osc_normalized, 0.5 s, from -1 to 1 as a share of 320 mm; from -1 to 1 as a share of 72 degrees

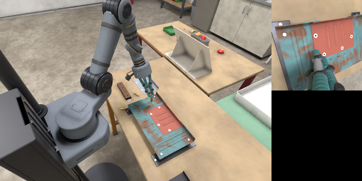R 486 32 135, 8 -43 -90, 38 -82 43, 11. Base. Camera 28 -405 802, 44 55 -71, 78 -62 -1

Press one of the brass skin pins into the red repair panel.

[0.055, -0.094, -0.005, 0.012, -0.049, -0.037, 1.00, 0.000, 0.000, 0.000]
